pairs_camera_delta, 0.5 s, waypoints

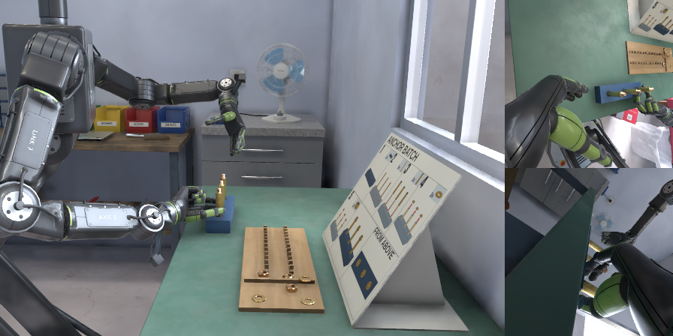R -88 100 1253, 94 -5 34, -34 -25 91, 29, tips 15 25 124, 24 69 126, 7 69 125, -10 41 61, -22 40 55. L -92 -100 1536, -48 52 -71, -73 -69 -2, 96, tips 15 12 123, 21 -106 124, 4 -106 125, -13 -107 122, -28 -104 102. Base. Camera 441, 2 -97 -23

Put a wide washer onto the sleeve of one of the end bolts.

R: position x=-8 y=-3 z=-4 grip=-1 thumb thumb_x=+0 thumb_y=+0 thumb_z=+0 index index_x=+0 index_y=+1 index_z=+0 middle middle_x=+0 middle_y=+0 middle_z=+0 ring ring_x=+0 ring_y=+0 ring_z=+3 little little_x=+0 little_y=+0 little_z=+3 | L: position x=+0 y=+0 z=+0 thumb thumb_x=+0 thumb_y=+0 thumb_z=+0 index index_x=+0 index_y=+0 index_z=+0 middle middle_x=+0 middle_y=+0 middle_z=+0 | base forward=+0 left=+0 turn_left=+0.0
